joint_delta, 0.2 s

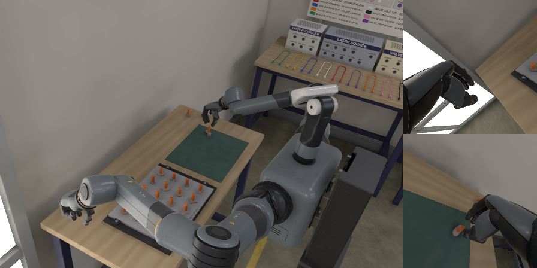R joints 52 93 -69 113 54 -47 64, 600 -390 72, 1 -2 -100, 98 -20 1, 22, tips 16 27 123, 25 66 125, 6 66 125, -13 40 66. L joints 50 119 -57 120 94 -41 26, 522 456 187, 0 1 -100, -100 0 0, 23, tips 17 -27 124, 25 -66 125, 6 -66 124, -13 -40 66. Torso joints 634. Base. Camera -109 901 1043, 41 -71 -58, -82 -56 10

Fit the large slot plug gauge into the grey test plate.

R488491496500476506518497t501502500i500498500m500498500r500500499 L500499500500500500500500t500500500i500500501m500500500r500500500 B500500500
